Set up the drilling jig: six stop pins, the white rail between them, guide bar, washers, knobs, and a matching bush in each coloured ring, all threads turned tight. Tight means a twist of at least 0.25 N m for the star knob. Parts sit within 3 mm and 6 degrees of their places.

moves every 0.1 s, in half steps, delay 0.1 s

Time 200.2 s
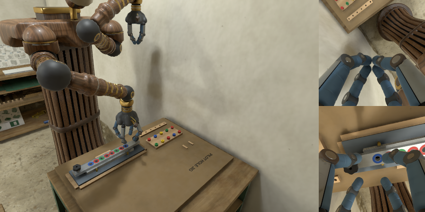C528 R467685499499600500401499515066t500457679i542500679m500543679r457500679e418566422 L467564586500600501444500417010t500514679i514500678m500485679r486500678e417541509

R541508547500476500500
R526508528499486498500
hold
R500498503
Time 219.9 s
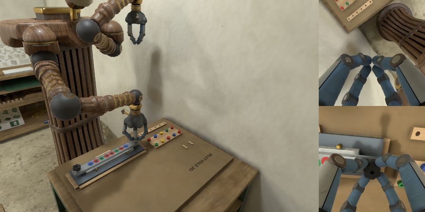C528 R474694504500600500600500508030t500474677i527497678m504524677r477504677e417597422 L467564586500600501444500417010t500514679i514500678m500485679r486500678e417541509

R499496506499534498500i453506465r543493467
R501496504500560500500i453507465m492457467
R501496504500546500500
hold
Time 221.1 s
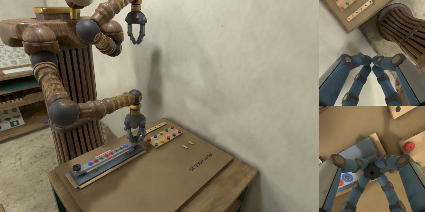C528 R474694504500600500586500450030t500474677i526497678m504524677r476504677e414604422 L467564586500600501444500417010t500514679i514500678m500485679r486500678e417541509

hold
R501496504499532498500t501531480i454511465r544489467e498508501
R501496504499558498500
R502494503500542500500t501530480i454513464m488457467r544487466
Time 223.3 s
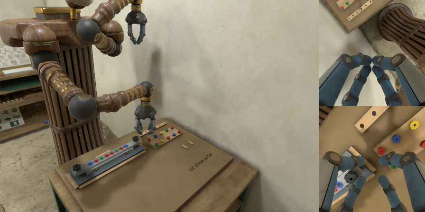C528 R490686518499600500573501432049t500465679i534499679m501534678r465501679e431603434 L467565586500600501444500417010t500514679i514500678m500485679r486500678e417541509

R556534553500506497500e546524560
R543552543500506497500e533532552
R526554526500504497500e516532533
R510544510500502497500
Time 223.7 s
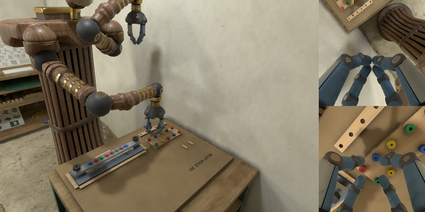C528 R503694529499600500571501429049t500466679i534499679m501534678r465500679e442607447 L467565587500600501444500417010t500514679i514500678m500485679r486500678e417541509

R500524503
R497506500
R497500500
hold
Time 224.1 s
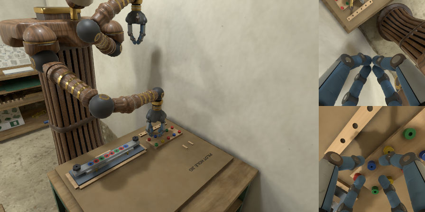C528 R504700530500600500570500428049t500466679i534499679m501534678r465500679e442611450 L467564586500600501444500417010t500514679i514500678m500485679r486500678e417541509

hold
hold
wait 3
R499508498t500505500i495501500m499496500r504500500
R498516497
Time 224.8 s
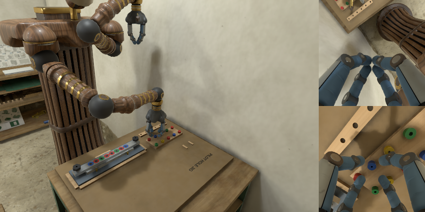C528 R504700530500600500570500429049t500466679i534499679m501534678r465500679e442611449 L467564586500600501444500417010t500514679i514500678m500485679r486500678e417541509

R497520500t500505500i495500500r504500500
R498518501t500505500i495500500m500496500r504500500
R498512501t500505500i495500500m500496500r504500500
R498506501t500505500i495500500r504500501
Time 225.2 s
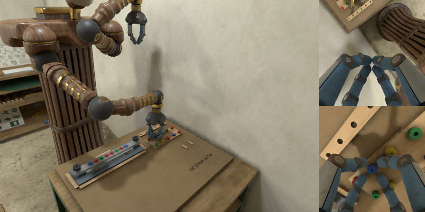C528 R504705530500600500570500429037t500473679i528500679m500530678r471500678e441613450 L467564586500600501444500417010t500514679i514500678m500485679r486500678e417541509

Rt500505500i494500500m500496501r504500501
R498502501t500505500i495500500m500496501r504500501
Rt500505500i494500500m500495500r506500500
Rt500505500i494500500m500494500r506500500
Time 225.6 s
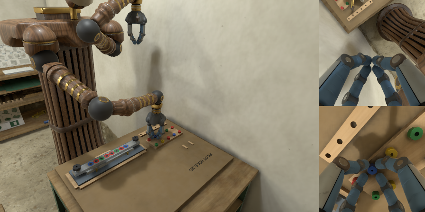C528 R504705530500600500570500429027t500479679i522500679m500525679r474500680e441614450 L467564586500600501444500417010t500514679i514500678m500485679r486500678e417541509

Rt500505499i497500499m500494499r507500499
Rt500500499i499500499m500494500r507500499
Rm500494499r507500499
Rm500499500
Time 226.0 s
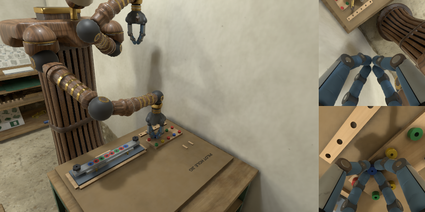C528 R504705530500600500570500429019t500481679i520501679m500520679r481500679e441614450 L467565586500600501444500417010t500514679i514500678m500485679r486500678e417541509

Rt500503499i496500498m500497498r503501498
R500500503t500507497i490500495m499492495r508501495
R500486503t500511495i484500492m499486492r513500492
R500468503500500500500i484500492m500485492r514500492e505480496
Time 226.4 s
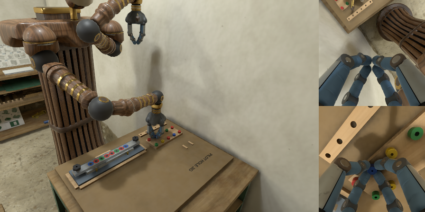C528 R504705530500600500570500429017t500482679i520500679m500518679r483500679e441614450 L467565586500600501444500417010t500514679i514500678m500485679r486500678e417541509

R498448501500496500500t500510495i485499492e506470495
R494436499500490500500r514501492e503466490
R482426486500486500500m502486492e494456475
R466422470500484500500r514502492
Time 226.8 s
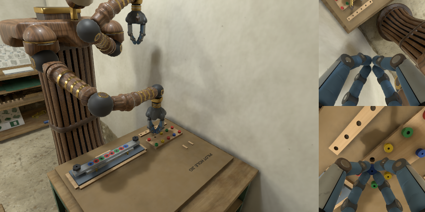C528 R502691529500600500575500433016t500482678i519501678m499518678r483499678e441605446 L467565587500600500444500417010t500514679i514500678m500485679r486500678e417541509

R449440453500482500500
R431464439500482503500e444476434
R423482432500482503500e435480431
R423492432498482501500e428486431
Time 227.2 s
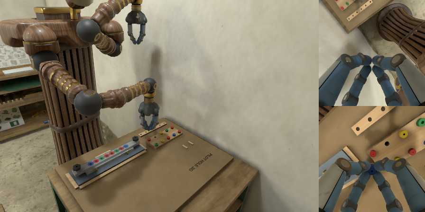C528 R491681518501600500582499443016t500482678i519501678m499518678r483499678e433600436 L467564586500600500444500417010t500514679i514500678m500485679r486500678e417541509

R422498431498482501500e423490435
R422500431500482503500e418490439
R423500432500482503500i486497492m503486493e413492442
R423500432500482503500e408490446
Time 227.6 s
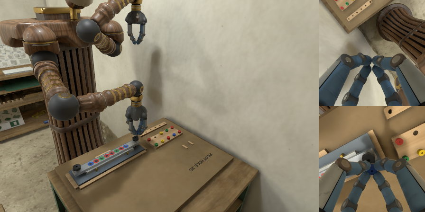C528 R474681502501600500589499455016t500482678i519501678m499518678r483499678e416597421 L467564586500600501444500417010t500514679i514500678m500485679r486500678e417541509

R423500432500482503500e407484451
R423500432500482503500e403478455
R423500432498482501500
R426498433498484501500i485498492r513502493
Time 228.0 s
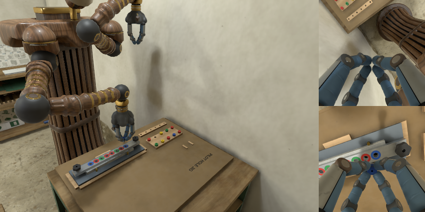C528 R457681486501600500595500468016t500482678i519500678m500518678r483499678e394593409 L467564586500600501444500417010t500514679i514500678m500485679r486500678e417541509

R424498434500484503500e393476472
R424498434500482503500e389470477
R424498434498482501500e388472485
R424498434498482501500e384466490
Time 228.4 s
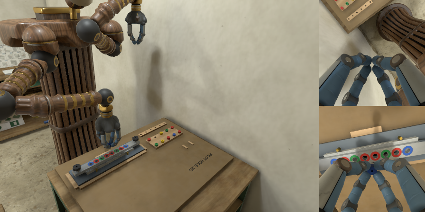C528 R438681468501600500599499483016t500482678i519500679m500518678r483499678e362586402 L467564586500600501444500417010t500514679i514500678m500485679r486500678e418541509

R424500434498482501500e388466500
R430504437498484501500e392470505
R446512453501486502500
R465516469501490502500
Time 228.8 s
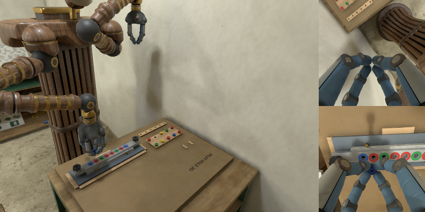C528 R422683455501600501600500496016t500482678i519500679m500518678r483499678e338580403 L467564586500600501444500417010t500514679i514500678m500485679r486500678e418540509

R482512486498496501500
hold
hold
hold
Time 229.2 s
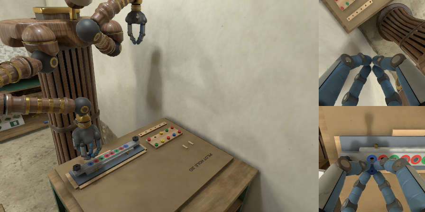C528 R420684453500600500600500498016t500482678i519500679m500518678r483499678e335581403 L467564586500600501444500417010t500514679i514500678m500485679r486500678e418540509

hold
hold
R498504501
R500512500
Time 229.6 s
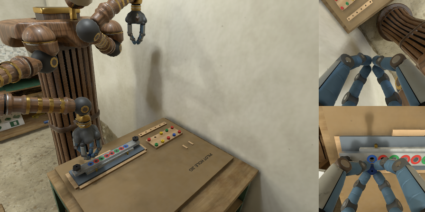C528 R420685453500600500600500498016t500482678i519500679m500518678r483499678e335581403 L467564586500600501444500417010t500514679i514500678m500485679r486500678e418540509

R500516503
R501520504
R501520504
R500518503
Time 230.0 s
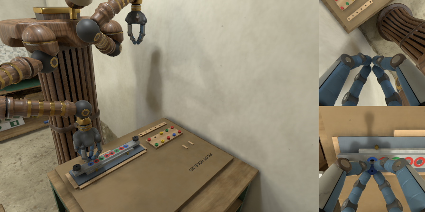C528 R420689453500600500600500498016t500482678i519500679m500518678r483499678e336584403 L467564586500600501444500417010t500514679i514500678m500485679r486500678e418540509

R498516501
R500514503
R500516503
R500520503
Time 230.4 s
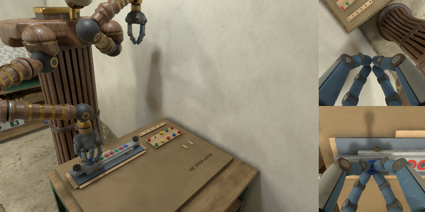C528 R420693452500600500600500498016t500482678i519500679m500518678r483499678e336587403 L467564586500600501444500417010t500514679i514500678m500485679r486500678e418540509

R498514504
Ri485499492m503486493r512502494
hold
hold
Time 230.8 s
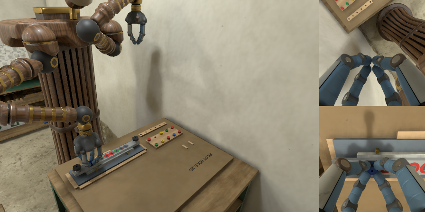C528 R420696452500600500600500498016t500482678i519500678m500518679r483500678e336589403 L467564586500600501444500417010t500514679i514500678m500485679r486500678e418540509

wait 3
R501496504
hold
R500498503
hold
